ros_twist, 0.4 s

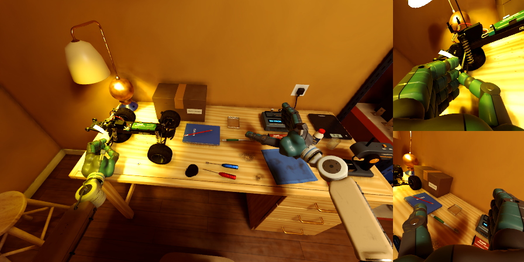R 627 -262 222, 87 48 -13, 49 -82 28, 156, tips 0 -96 181, 43 93 184, 14 93 184, -14 93 184, -43 93 184. L 541 494 78, 91 37 -20, 24 -85 -48, 0, tips 0 13 179, 43 -9 180, 14 -9 180, -14 -9 180, -43 -9 180. Camera 99 7 695, 70 6 -71, 8 -100 0

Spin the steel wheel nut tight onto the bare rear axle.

right_twist: {linear: {x: 0.000, y: -0.001, z: 0.000}, angular: {x: 0.00, y: 0.00, z: 0.00}}
right_gripper: {position: 0.156}
right_thumb: {thumb_x: 0.000, thumb_y: 0.000, thumb_z: 0.000}
right_index: {index_x: 0.000, index_y: 0.000, index_z: 0.000}
right_middle: {middle_x: 0.000, middle_y: 0.000, middle_z: 0.000}
right_ring: {ring_x: 0.000, ring_y: 0.000, ring_z: 0.000}
right_little: {little_x: 0.000, little_y: 0.000, little_z: 0.000}
left_twist: {linear: {x: 0.000, y: 0.000, z: 0.000}, angular: {x: 0.00, y: 0.00, z: 0.00}}
left_gripper: {position: 0.010}
left_thumb: {thumb_x: 0.000, thumb_y: 0.015, thumb_z: 0.002}
left_index: {index_x: 0.000, index_y: -0.012, index_z: 0.001}
left_middle: {middle_x: 0.000, middle_y: -0.012, middle_z: 0.001}
left_ring: {ring_x: 0.000, ring_y: -0.012, ring_z: 0.001}
left_little: {little_x: 0.000, little_y: -0.012, little_z: 0.001}
